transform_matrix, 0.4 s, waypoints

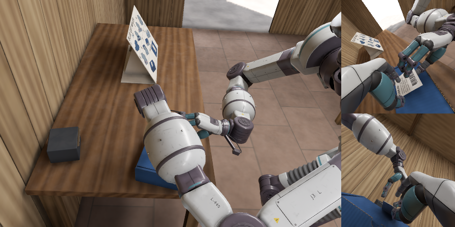R 614 6 917, 87 10 -48, 47 5 88, 37, tips 22 28 153, 30 86 155, 6 86 154. L 687 27 916, 1 13 -99, 1 99 13, 44, tips 22 -26 153, 30 -90 154, 5 -91 154. Base. Camera 633 734 1673, 1 -74 -67, -99 -8 7
right matrix: -0.112 0.473 0.874 0.614 0.994 0.053 0.099 0.006 0.000 0.879 -0.476 0.917; gripper: 0.037; thumb: 0.022 0.028 0.153; index: 0.030 0.086 0.155; middle: 0.006 0.086 0.154
left matrix: -1.000 0.014 0.007 0.687 0.015 0.991 0.134 0.027 -0.005 0.134 -0.991 0.916; gripper: 0.044; thumb: 0.022 -0.026 0.153; index: 0.030 -0.090 0.154; middle: 0.005 -0.091 0.154
base: 0.000 0.000 0.000

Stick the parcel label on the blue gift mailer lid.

right matrix: -0.121 0.473 0.873 0.615 0.993 0.057 0.106 0.006 0.000 0.879 -0.476 0.911; thumb: 0.021 0.028 0.153; middle: 0.006 0.086 0.155
left matrix: -0.999 0.040 0.008 0.684 0.041 0.997 0.070 0.019 -0.005 0.070 -0.998 0.906; gripper: 0.030; thumb: 0.022 -0.034 0.153; index: 0.030 -0.083 0.154; middle: 0.005 -0.083 0.154
